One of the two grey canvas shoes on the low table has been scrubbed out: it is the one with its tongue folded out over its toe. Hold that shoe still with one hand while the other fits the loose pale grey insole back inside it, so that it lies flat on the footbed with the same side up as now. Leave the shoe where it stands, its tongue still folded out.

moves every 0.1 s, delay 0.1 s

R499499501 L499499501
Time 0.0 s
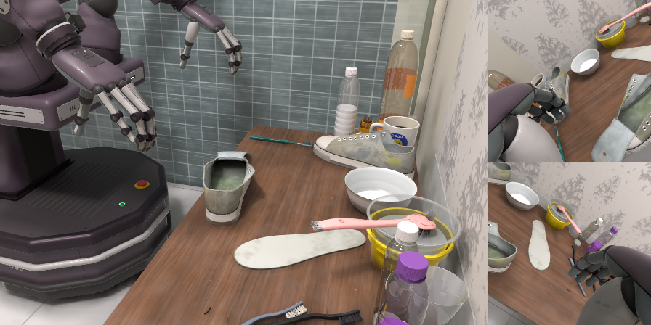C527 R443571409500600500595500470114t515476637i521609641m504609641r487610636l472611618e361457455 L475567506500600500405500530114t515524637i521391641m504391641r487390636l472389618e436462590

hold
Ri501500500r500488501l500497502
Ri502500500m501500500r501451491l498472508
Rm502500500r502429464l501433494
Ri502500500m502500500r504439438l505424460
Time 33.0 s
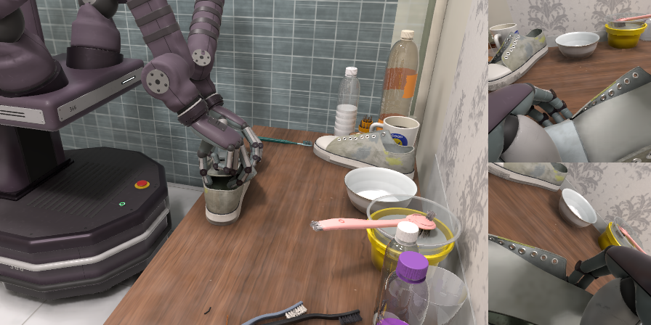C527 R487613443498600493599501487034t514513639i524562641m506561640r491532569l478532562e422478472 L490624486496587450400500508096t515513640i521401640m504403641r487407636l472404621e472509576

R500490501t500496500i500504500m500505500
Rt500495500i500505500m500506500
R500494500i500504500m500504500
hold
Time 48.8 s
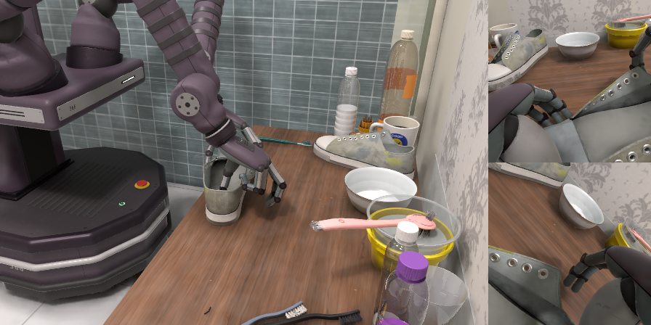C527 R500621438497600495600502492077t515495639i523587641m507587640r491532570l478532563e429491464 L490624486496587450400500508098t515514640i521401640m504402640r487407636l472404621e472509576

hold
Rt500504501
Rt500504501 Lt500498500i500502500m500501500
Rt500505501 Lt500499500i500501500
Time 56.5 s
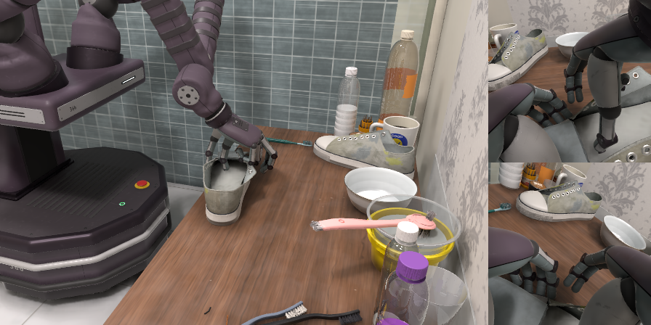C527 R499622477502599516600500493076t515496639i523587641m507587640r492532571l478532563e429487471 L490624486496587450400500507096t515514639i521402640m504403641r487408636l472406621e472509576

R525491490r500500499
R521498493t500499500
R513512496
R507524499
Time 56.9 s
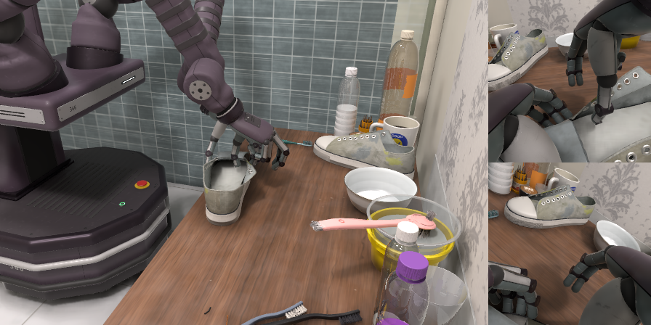C527 R506618473502598517600500493075t515497639i523587641m507587640r492532571l478532563e429488469 L490624486496587450400500507096t515514639i521402640m504403641r487408636l472406621e472509576

R502529500
R501527500
R497526501t498503500
Rt497505500
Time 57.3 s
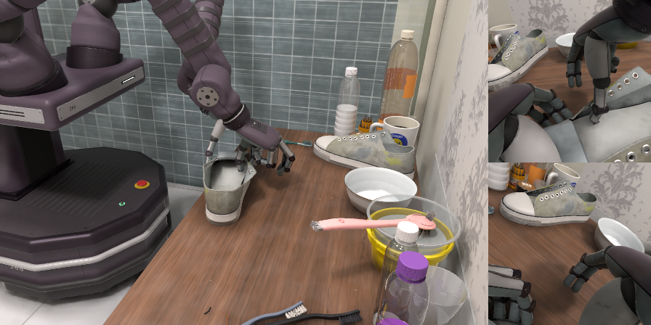C527 R509621473501598517600501493080t517492639i523587641m507587640r492532570l478532563e432492469 L490624486497587450400500507096t515513639i521402640m504403641r487408636l472406621e472509576

R494525503t496507500
Rt496508501
Rt495509501
Rt495510501
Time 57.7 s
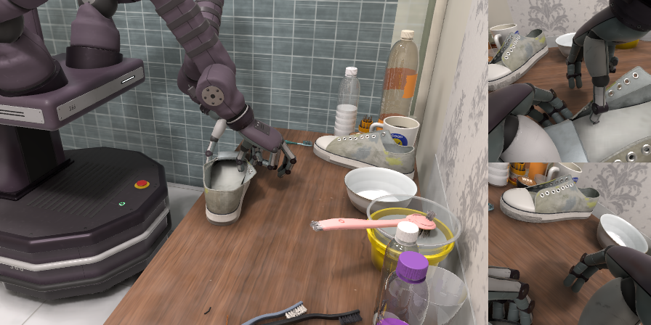C527 R509622473497598518600505493080t518492639i523587641m507587640r492532570l478532563e432493470 L490624486496587450400500507096t515513639i521402640m504403641r487408636l472406621e472509576

R493520502t495511500 Lt502485503i499510501m501504500
R492505503t495512500
R492489505t494513500
R493485513
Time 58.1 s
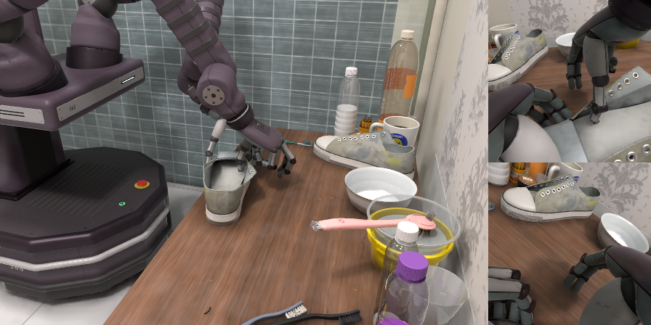C527 R509622473496598518600506493078t517494639i523587641m507587640r492532570l478532563e432493470 L490624486496587450400500508096t515513640i521402640m504403641r487408636l472406621e472509576

R496487519t496508500
R497500519t501498500
R499517512t503493500
R501528505t505492500
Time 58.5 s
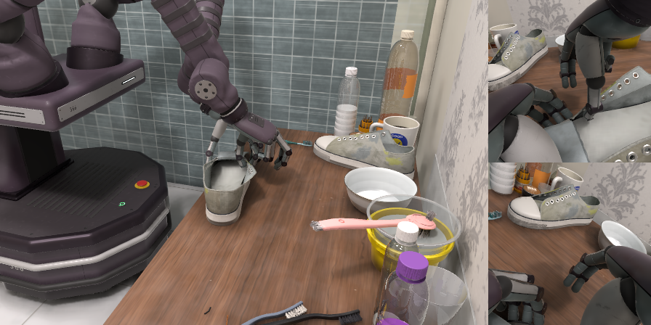C527 R507619477501598517600500493068t511504639i523587641m507587640r492532570l478532563e431489473 L490624486496587450400500508096t516513640i521402640m504403641r487408636l472406621e472509576

R502530499
R499530499
R496530500
Rt500503501
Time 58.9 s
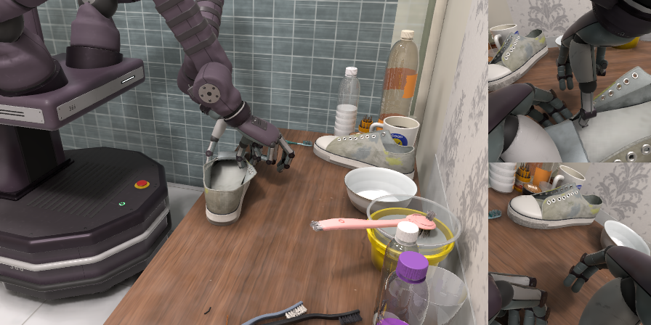C527 R509622477500599517600501492079t516493639i523587641m507587640r492532570l478532563e433492473 L490624486496587450400500508096t515513640i521401640m504403641r487408636l472406621e472509576

Rt499505501
Rt498506501
Rt498507501
R492525503t498508501
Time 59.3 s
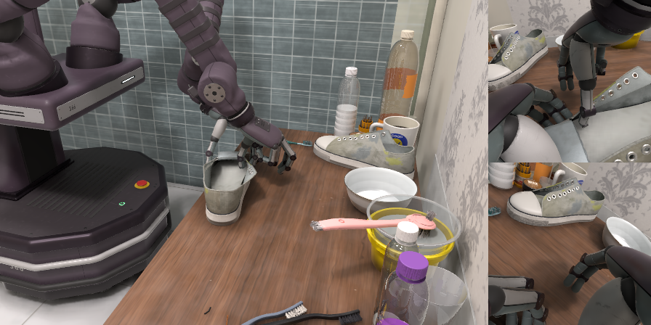C527 R510622477497598517600505493080t517492639i523587641m507587640r492532570l478532563e433493474 L490624486496587450400500508096t515513640i521402640m504403641r487408636l472406621e472509576

R491516503t497509501
R491504501
R491493498t497509501
R492485491498500494500
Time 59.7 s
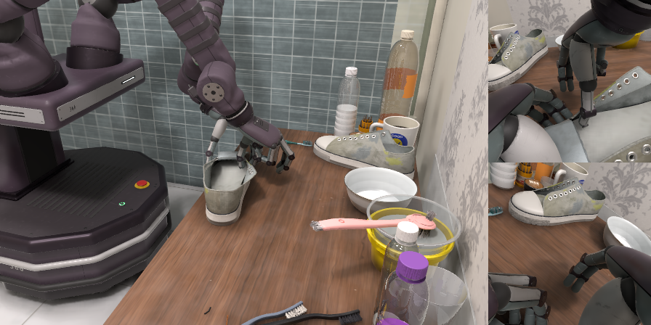C527 R509622478497598517600505493075t516497639i523587641m507587640r492532570l478532563e433492474 L490624486496587450400500508096t516513640i521402640m504403641r487408636l472406621e472509576

R492483475495500495500
R491484459492500496500t499499500
R490489448491500498500t501496499
R488494443490500499500t501495499
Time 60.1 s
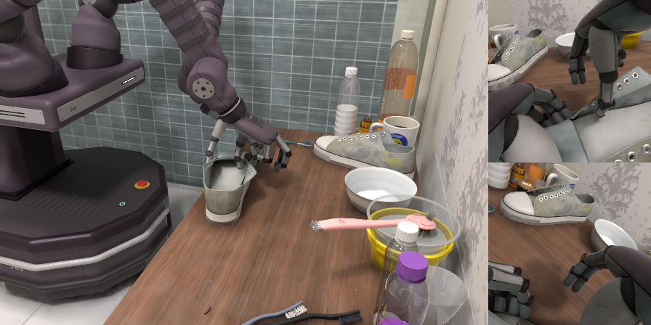C527 R506618470501599512600500493071t514501640i523587641m507587640r492532570l478532563e430488472 L490624486496587450400500508096t515513640i521402640m504403641r487408636l472406621e472509576

R490497444490500500500
R492499447491500500500
R495501450492500500500
R497501453493500500500
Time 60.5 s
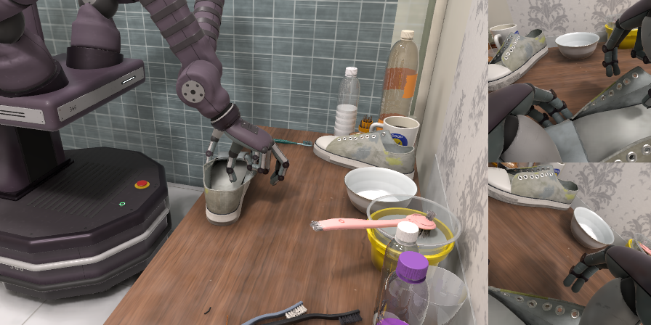C527 R503617452501600502600499493075t514497639i523587641m507587640r492532570l478532563e427487468 L490624486496587450400500508096t515513640i521402640m504403641r487408636l472406621e472509576

R497504456494500501500
R497506462495500501500
R498510473
R498513485498500500500
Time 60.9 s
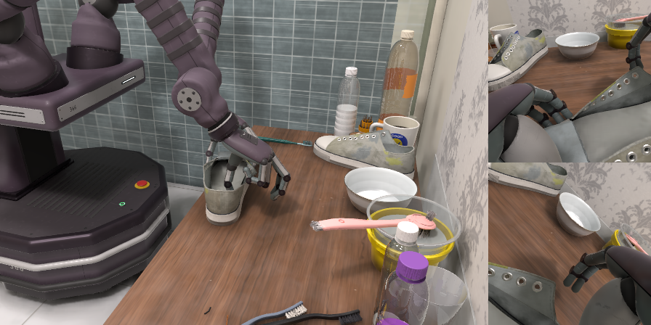C527 R503618438500600496600500493075t514497639i523587641m507587640r492532570l478532563e427489462 L490624486496587450400500508096t515513640i521402640m504403641r487408636l472406621e472509576

R498512495
R495509501
R491508504
R489509505
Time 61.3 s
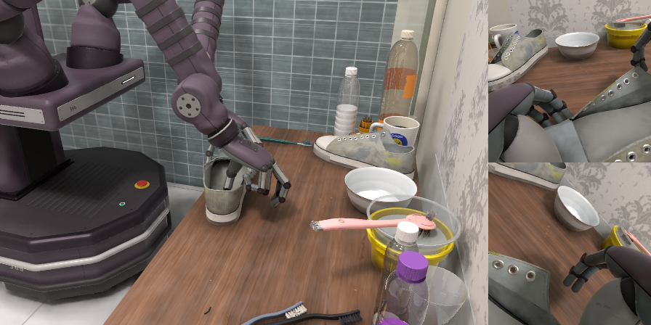C527 R502620436500600495600500493075t515497639i523587641m507587640r492532570l478532563e427491461 L490624486496587450400500508096t515513640i521402641m504403641r487408636l472406621e472509576

R487509506t501499501
R486509507t502497501
R485510507t503494501
R485511508t505491500
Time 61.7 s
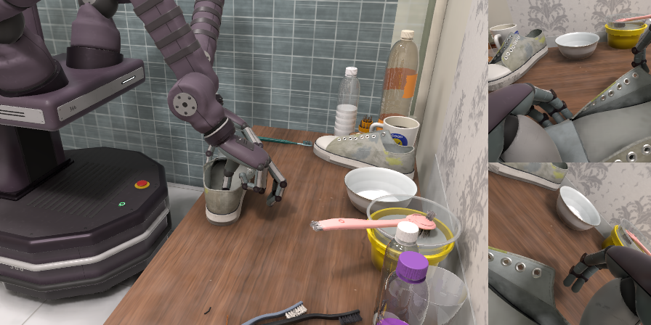C527 R500620437500600494600500493068t511504640i523587641m507587640r492532570l478532563e427490462 L490624486496587450400500508096t515513640i521402640m504403641r487408636l472406621e472509576

R484512508t506488500
R485512508t507486500
R487511506t508486500
Rt509486499
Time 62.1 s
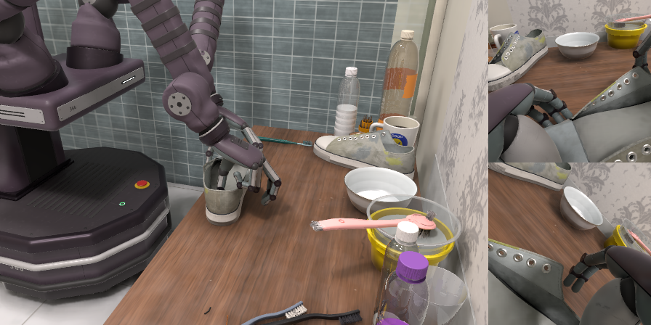C527 R498621439500600494600500493071t511501640i523587641m507587640r492532570l478532563e427489463 L490624486496587450400500508096t515513640i521402640m504403641r487408636l472406621e472509576

R492510503t509488499
Rt508491499
hold
Rt506496500
R495505502t506498500 Lt500488502i500507501m499503500r500501500
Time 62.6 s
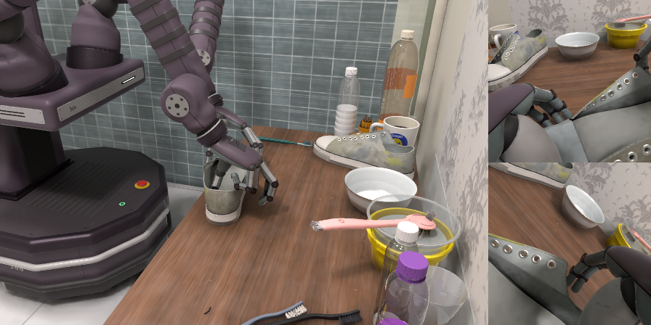C527 R497621439499600495600500493080t516492639i523587641m507587640r492532570l478532563e427489463 L490624486496587450400500508096t515513640i521402640m504403641r487408636l472406621e472509576

R496499501t505499500 Lt500496501i500502500m500501500
R497492501t505500500 Lt500501500i500499500m500499500r500499500l500499500
R502489500t504501500 Lt500503500i500497500m501497500r500497500l500496500
R507489498t499503500 Lt500505500i500495500m500495500r500494500l500497500
R508494498t496504500 Lt500505499i500494500m500494500r500488500l500491500
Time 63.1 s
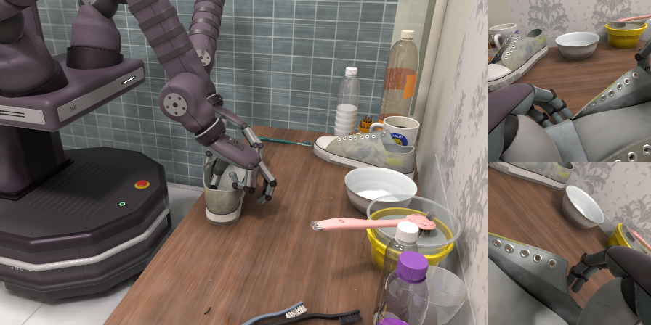C527 R496620439499600495600500493080t520492639i523587641m507587640r492532570l478532563e426487462 L490624486496587450400500508100t515516640i521400640m504401641r487407636l472404621e472509576

R506501498t495504500 Li500497500l500491499
R503515499 Ll500494500
R501526499 Ll500500501
R500525499 Ll501500500
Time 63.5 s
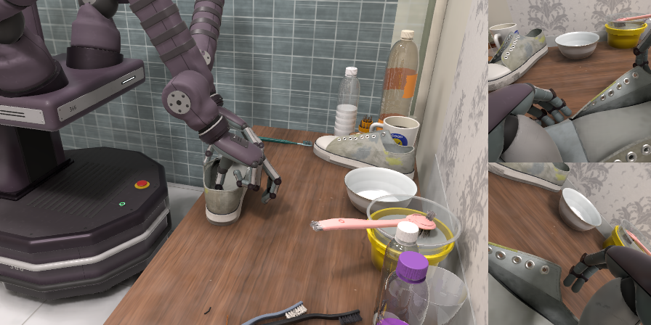C527 R498620438500600495600500493076t516496639i523587641m507587640r492532570l478532563e426488462 L490624486496587450400500508110t515520639i521395641m504396641r487395636l472394620e472509576

R498520500 Ll500499499
R498503499
R498481500
R498478501t500502500
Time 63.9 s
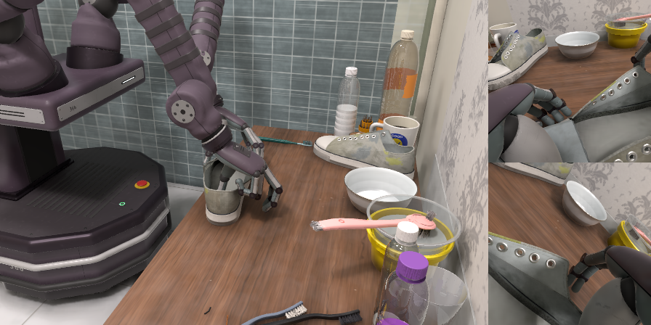C527 R498624438498600495600502493076t515496639i523587641m507587640r492532570l478532563e428492462 L490624486496587450400500508110t515520639i521395641m504396641r487395636l473397622e472509576

R500483501t500501500
R499506501t500500501
R500524500t500499500
R500526500
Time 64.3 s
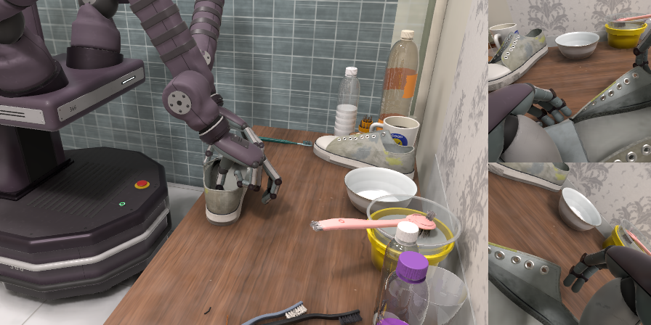C527 R498620438500600495600500493075t515497639i523587641m507587640r492532570l478532563e426488462 L490624485496587450400500508110t515520639i521395641m504396641r487395636l473397622e472509576

hold
hold
hold
R497510501t500502501
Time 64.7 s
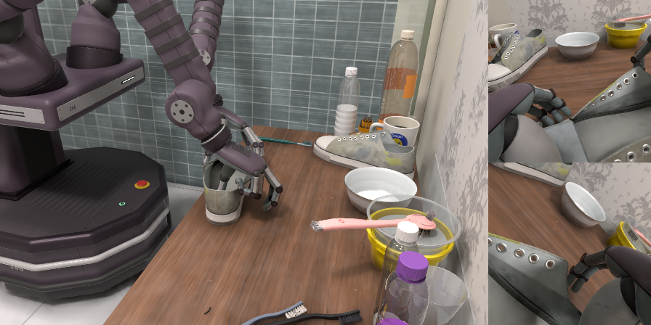C527 R499624438499600495600501493077t515495639i523587641m507587640r492532570l478532563e429492462 L490624486496587450400500508110t515520639i521395641m504396641r487395636l473397622e472509576

Rt500503501
Lt500494501i500506500m500506500r500506500l500500499
Lt500485501i500512500m500512500r500512500l500508499
Rt501504500 Li500512500m500512500r500512500
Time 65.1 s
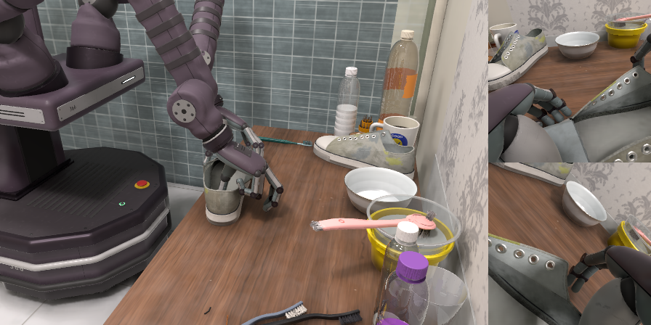C527 R499624438498600495600502493078t514495639i523587641m507587640r492532570l478532563e429492462 L490624486496587450400500508108t515519639i521396641m504397641r487396636l473398622e472509576

Rt501505500 Lt500496500i499500500m500512500r500512500
Lt500497501i499504501m500501500r500501500l499499498
Lt500491502i499507501m500502500
Rt501505500 Lt500485503i500509501m500502500
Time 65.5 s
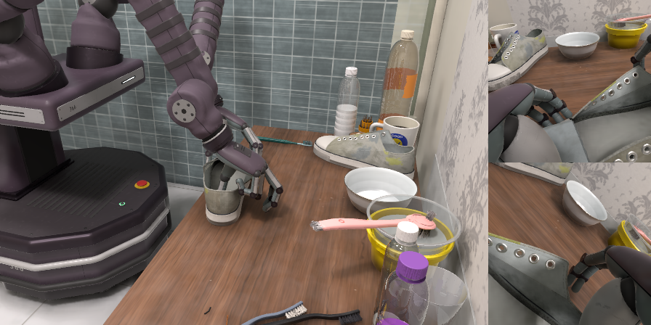C527 R499624438498600495600502493076t515496639i523587641m507587640r492532570l478532563e429492462 L490624486496587450400500508098t515514639i521401641m504403641r487408636l472405621e472509576

Rt501505501 Lr500501500
Li500509500m500504499l500501500
Lm500505499
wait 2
R497502501t502506500 Lt500489502i500507501m500503500
R497494501 L500498501t500496501i500502500m500501500
R497485500t502506500 L500491505t500501500i500499500m500499500r500499500l500499500
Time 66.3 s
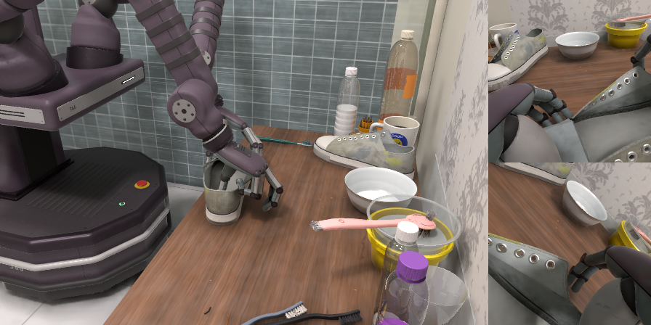C527 R499624438498600495600502493076t515496640i523587641m507587640r492532570l478532563e429492462 L490624486496587450400500508096t515513640i521401640m504403640r487407636l472405621e472509576

R499473501 L500482510t500503500i500497500m500497500r500496500l500496500
R500460500t500499500 L500472515t500505500i500495500m500495500r500494500
R499453501t499496500 L500466519t500510497i500490500m500489500r500486500l500489499
R499449499 L500461523r500487500
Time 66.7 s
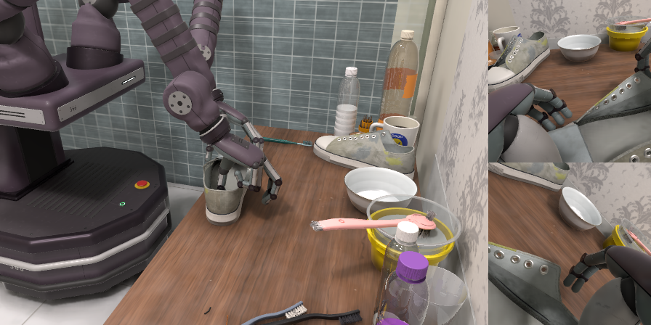C527 R498618438500600495600500493071t516501640i523587641m507587640r492532570l478532563e425487462 L490620488496587450400500507103t515517640i521398640m504400641r487404636l472401621e471505578

R497448500t499497500 L499456525i500496500r500490500
R490447498 L492452525e476456527
R483448497 L483450522l500499500
R473450493 L473450519
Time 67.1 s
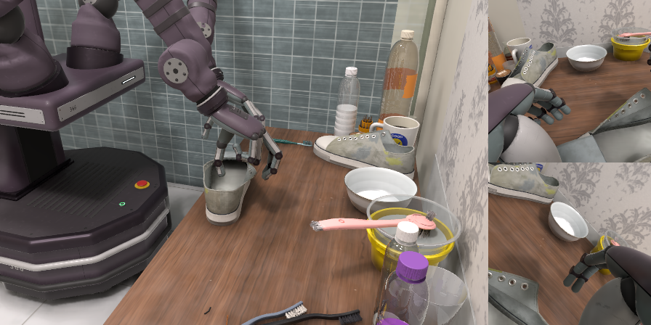C527 R498602438500600495600499493075t515497640i523587641m507587640r492532570l478532563e417477464 L490607495496587450400500507114t515524637i521391640m504391640r487390636l472392620e465492586

R467453491 L468453516l500497499
R461456489 L474466510
R460460490 L484481506l500498499
R469472493
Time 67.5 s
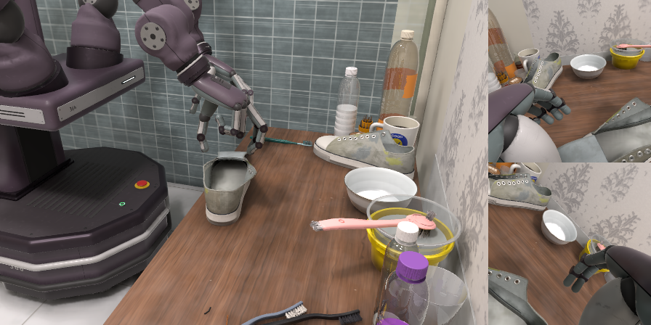C527 R489587435501600495600499493075t515497640i523587641m507587640r492532570l478532563e404466464 L482593500497587450400500507114t515525637i521391640m504391640r487390636l472391619e455479591

R482484496 L497498501
hold
hold
hold
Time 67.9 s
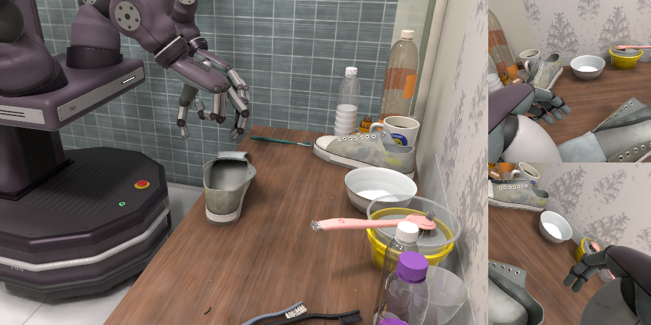C527 R481581434500600495600499493075t515497640i523587641m507587640r492532570l478532563e395462463 L480591501496587450400500507114t515525637i521391640m504391640r487390636l472389618e453477592

hold
hold
hold
hold
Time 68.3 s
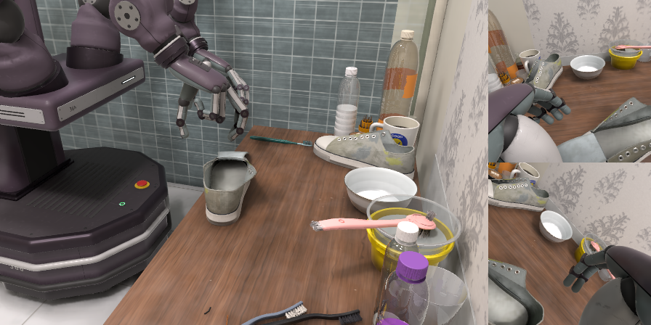C527 R481580433500600495600499493075t515497640i523587641m507587640r492532570l478532563e394462463 L480591501496587450400500508114t515525637i521391640m504391640r487390636l472389618e453477592

R499499500
hold
hold
